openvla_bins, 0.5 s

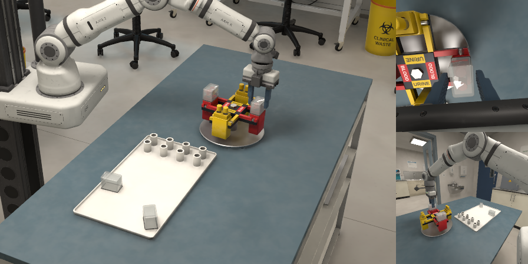R 203 -100 1970, -3 85 52, 88 27 -39, 46. Base. Camera 1093, 3 -85 -53

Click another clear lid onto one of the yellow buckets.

99 108 92 127 148 140 121 128 128 128
